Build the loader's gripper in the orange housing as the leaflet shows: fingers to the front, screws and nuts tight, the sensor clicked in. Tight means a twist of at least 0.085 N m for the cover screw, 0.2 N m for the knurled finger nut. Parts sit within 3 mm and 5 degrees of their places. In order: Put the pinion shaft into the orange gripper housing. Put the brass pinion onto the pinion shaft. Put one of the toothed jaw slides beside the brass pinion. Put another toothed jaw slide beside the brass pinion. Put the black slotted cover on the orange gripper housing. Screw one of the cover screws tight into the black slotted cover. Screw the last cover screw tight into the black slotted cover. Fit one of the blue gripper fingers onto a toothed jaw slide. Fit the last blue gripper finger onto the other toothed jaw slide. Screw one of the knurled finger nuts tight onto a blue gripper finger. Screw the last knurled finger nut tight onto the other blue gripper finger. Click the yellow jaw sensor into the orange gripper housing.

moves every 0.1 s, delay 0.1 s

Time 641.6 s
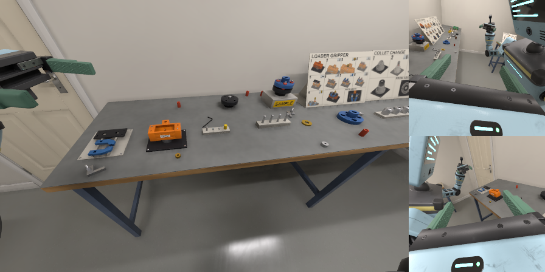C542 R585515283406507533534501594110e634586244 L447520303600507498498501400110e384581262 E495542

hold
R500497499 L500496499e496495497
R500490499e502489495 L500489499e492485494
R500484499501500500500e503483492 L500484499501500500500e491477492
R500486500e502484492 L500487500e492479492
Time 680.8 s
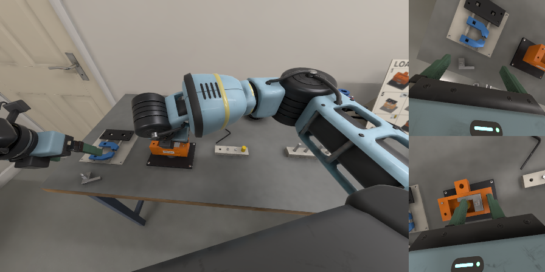C548 R478592332506587549599499489044e551540315 L406586307496591542598496519110e362549223 E486547

L485508495502490504500e499497494
L490505497501494502500e500498497
L495502498500497501500
hold
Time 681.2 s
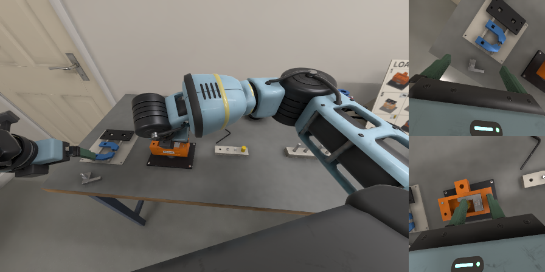C548 R478592332506587549599499489044e551541315 L400589305486589543595500531110e361549221 E486547

hold
hold
R500493500 L500504501500500500460
R502485501 L500508500500500500460
R512478503500497500500 L500514500500500500460
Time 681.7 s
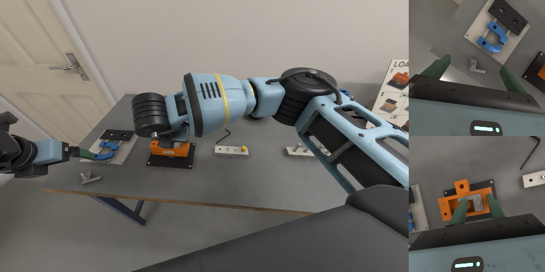C548 R478591332506587549599499489044e551540315 L400590305486589543595500532108e361549221 E486547

R524475504501495499500 L500517500500500500460
R538475506502492500500e544482501 L501515500500500500460
R547480508502489500500 L501510500500500500472
R553485509502488500500
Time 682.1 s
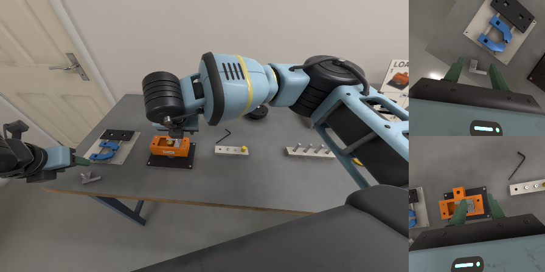C548 R487582333503586551600499496044e562534315 L400596305486589543595500532050e361551220 E486547

R554491508502488500500 L500502500
R554492509503488501500
R554494509503488501500 L500500500
R555496508502488501500e566506470
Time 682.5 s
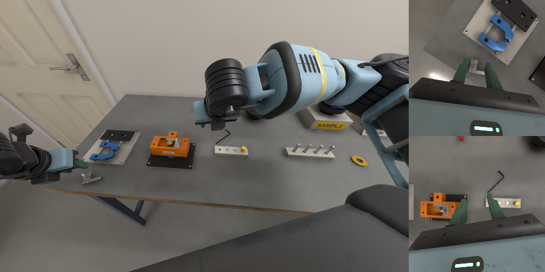C548 R513577338491584553599500517044e598535309 L400598305486589543595500532036e361551220 E486547

R555497508502488500500e564507464
R554498508502488500500e561507458
R553498508502488501500
R550500508502489501500
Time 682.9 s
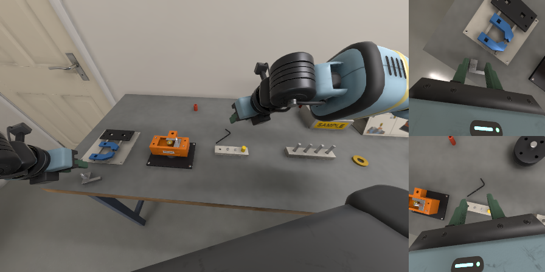C548 R537575341481583553594500534044e624537291 L400597305486589543595500532036e361551220 E486547

R544501507502490501500
R531501505501493501500
R519500503501496500500
R509500502
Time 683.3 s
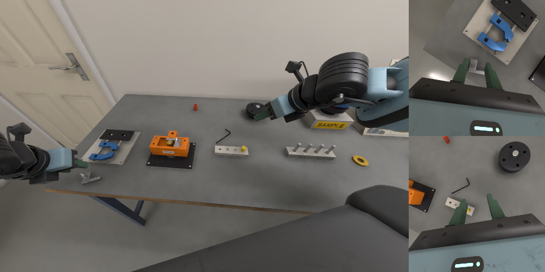C548 R552575343473581552589501545044e634540279 L400597305486589543595500532036e361551220 E486547

hold
R500500500500500500500
hold
L500501500
L499505499
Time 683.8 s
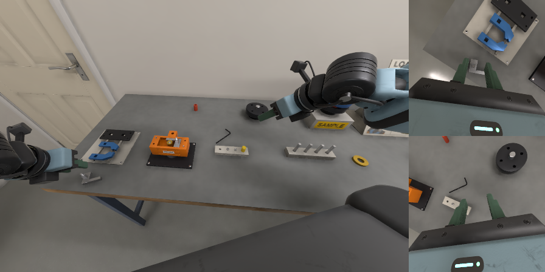C548 R555575343473581552588500547044e636541277 L400597305486589543595500532036e361551220 E486547

L499510498500499500500
L499518497
L499523498
L499521499
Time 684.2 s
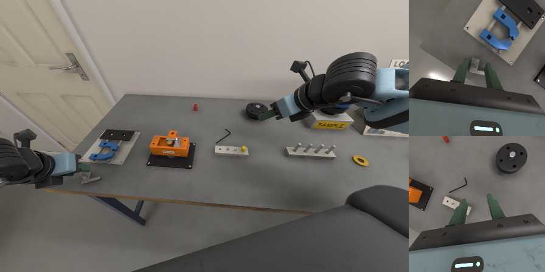C548 R555575343473581552588500547044e636541277 L399604304485589542595500533036e361554219 E486547

L500514500
L500507500
hold
hold
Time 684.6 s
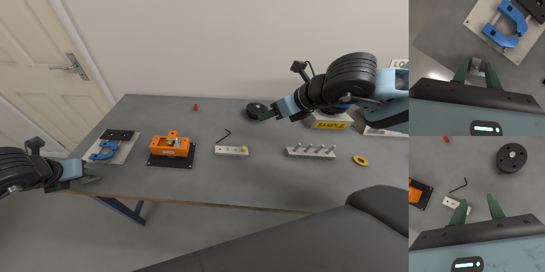C548 R555575343473581552588500547044e636541277 L399608304485589542595500533036e361555219 E486547

hold
L500500500501500500464
hold
hold
hold
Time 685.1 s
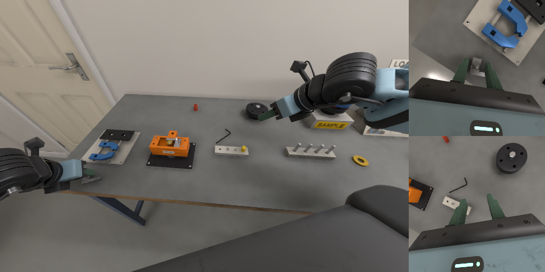C548 R555575343473581552588500547044e636541277 L399608304485589543595500533029e361555219 E486547

hold
hold
hold
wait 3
L501494500
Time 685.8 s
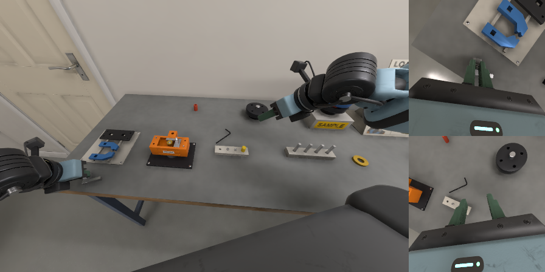C548 R555575343473581552588500547044e636541277 L399608304485589543595500533009e361555219 E486547

L504487501e500492504
L513480505500502500500e502492512
L523475510500505501500
L533472514499507501500
